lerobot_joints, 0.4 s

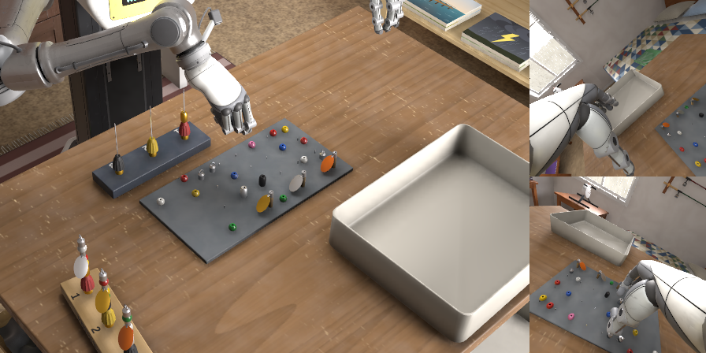R joints 75 56 -48 102 -111 79 -125, 637 -108 122, -1 17 -98, 99 13 1, 13, tips 16 30 122, 18 72 123, 7 47 80, -10 44 71. L joints 99 54 -56 100 77 -98 65, 678 135 323, 0 0 -100, -100 0 0, 104, tips 9 10 133, 25 -112 135, 6 -113 135, -11 -113 131. Torso joints 571. Camera 1686 -809 1203, -58 43 -69, 56 83 5
{"right_j1.pos": 74.8, "right_j2.pos": 56.3, "right_j3.pos": -47.7, "right_j4.pos": 101.8, "right_j5.pos": -111.0, "right_j6.pos": 78.6, "right_j7.pos": -125.4, "right_grip.pos": 13, "right_thumb_x.pos": 16.2, "right_thumb_y.pos": 29.7, "right_thumb_z.pos": 122.5, "right_index_x.pos": 17.8, "right_index_y.pos": 71.7, "right_index_z.pos": 123.4, "right_middle_x.pos": 6.6, "right_middle_y.pos": 46.6, "right_middle_z.pos": 80.1, "right_ring_x.pos": -10.4, "right_ring_y.pos": 43.7, "right_ring_z.pos": 71.5, "left_j1.pos": 99.1, "left_j2.pos": 53.9, "left_j3.pos": -55.5, "left_j4.pos": 100.2, "left_j5.pos": 77.0, "left_j6.pos": -97.6, "left_j7.pos": 65.4, "left_grip.pos": 100, "left_thumb_x.pos": 8.8, "left_thumb_y.pos": 10.0, "left_thumb_z.pos": 133.1, "left_index_x.pos": 24.9, "left_index_y.pos": -112.5, "left_index_z.pos": 134.8, "left_middle_x.pos": 6.5, "left_middle_y.pos": -112.6, "left_middle_z.pos": 135.3, "left_ring_x.pos": -11.3, "left_ring_y.pos": -113.2, "left_ring_z.pos": 131.3, "t1.pos": 570.6}

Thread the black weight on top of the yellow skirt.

{"right_j1.pos": 72.3, "right_j2.pos": 49.5, "right_j3.pos": -51.5, "right_j4.pos": 91.3, "right_j5.pos": -116.9, "right_j6.pos": 71.4, "right_j7.pos": -129.6, "right_grip.pos": 13, "right_thumb_x.pos": 16.3, "right_thumb_y.pos": 29.5, "right_thumb_z.pos": 121.7, "right_index_x.pos": 17.7, "right_index_y.pos": 71.4, "right_index_z.pos": 123.3, "right_middle_x.pos": 6.6, "right_middle_y.pos": 46.8, "right_middle_z.pos": 80.4, "right_ring_x.pos": -10.4, "right_ring_y.pos": 43.7, "right_ring_z.pos": 71.6, "left_j1.pos": 99.1, "left_j2.pos": 53.9, "left_j3.pos": -55.5, "left_j4.pos": 100.3, "left_j5.pos": 77.1, "left_j6.pos": -97.6, "left_j7.pos": 65.4, "left_grip.pos": 100, "left_thumb_x.pos": 8.8, "left_thumb_y.pos": 10.0, "left_thumb_z.pos": 133.1, "left_index_x.pos": 24.9, "left_index_y.pos": -112.5, "left_index_z.pos": 134.8, "left_middle_x.pos": 6.5, "left_middle_y.pos": -112.6, "left_middle_z.pos": 135.3, "left_ring_x.pos": -11.3, "left_ring_y.pos": -113.2, "left_ring_z.pos": 131.3, "t1.pos": 570.6}
